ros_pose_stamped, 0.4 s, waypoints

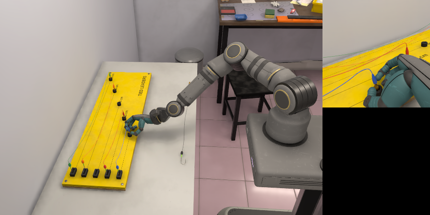R 638 -81 40, 56 64 -53, 75 -66 -1, 8, tips 14 25 91, 15 54 92, 5 36 62. Base. Camera 376 853 935, 10 -77 -63, -99 -10 -4
pose: {position: {x: 0.6377, y: -0.0806, z: 0.0404}, orientation: {x: -0.798, y: -0.358, z: -0.439, w: 0.203}}
gripper: {position: 0.0079}
thumb: {thumb_x: 0.0144, thumb_y: 0.0245, thumb_z: 0.0909}
index: {index_x: 0.0149, index_y: 0.0537, index_z: 0.0916}
middle: {middle_x: 0.0054, middle_y: 0.0363, middle_z: 0.0621}
base: {forward: 0.0000, left: 0.0000, turn_left: 0.000}

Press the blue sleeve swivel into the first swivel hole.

pose: {position: {x: 0.6359, y: -0.0873, z: 0.0471}, orientation: {x: -0.892, y: -0.395, z: -0.198, w: 0.093}}
gripper: {position: 0.0081}
thumb: {thumb_x: 0.0143, thumb_y: 0.0246, thumb_z: 0.0909}
index: {index_x: 0.0152, index_y: 0.0529, index_z: 0.0915}
middle: {middle_x: 0.0054, middle_y: 0.0366, middle_z: 0.0618}
base: {forward: 0.0000, left: -0.0001, turn_left: 0.000}
